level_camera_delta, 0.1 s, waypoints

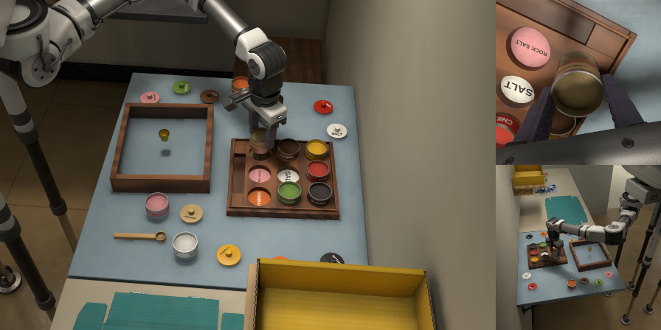R 53 950 923, -1 100 -1, -59 0 81, 51. Base. Camera 1026, 2 75 66, 100 -2 0

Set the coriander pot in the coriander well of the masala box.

R501528500500498500491 B500500500
